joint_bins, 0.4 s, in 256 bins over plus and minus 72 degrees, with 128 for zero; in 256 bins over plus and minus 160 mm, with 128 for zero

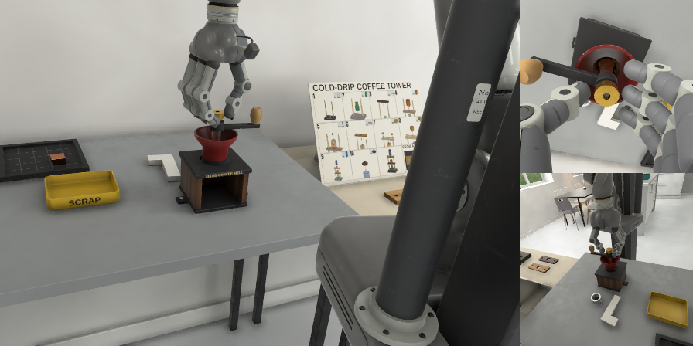R joints -13 18 27 99 -31 77 -97, 484 299 204, 0 0 -100, -47 88 0, 35, tips 0 -30 176, 30 27 178, 0 28 179, -30 27 178. Torso joints 668. Camera -400 409 491, 88 -21 -43, -19 -98 9

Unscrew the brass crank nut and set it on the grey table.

119 127 117 128 132 128 204 59 128 128 128 128 128 128 128 128 128 128 128 128 128
